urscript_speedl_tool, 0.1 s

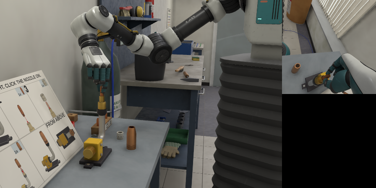R -124 218 1008, 0 100 0, 53 0 -85, 2, tips 15 34 124, 16 58 126, 7 44 74, -10 40 66, -21 39 60. Base. Camera 1256, 0 23 97, 100 -2 0

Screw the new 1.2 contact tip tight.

speedl(in_tool([0.004, -0.003, 0.003, -0.01, 0.00, 0.33]), a=5)
rq_move(255)
set_thumb([0.006, 0.058, -0.017])
set_index([0.011, -0.049, -0.014])
set_middle([0.000, 0.006, -0.010])
set_ring([0.000, 0.000, -0.014])
set_little([0.002, 0.000, -0.009])
set_base([0.000, 0.000, 0.00])
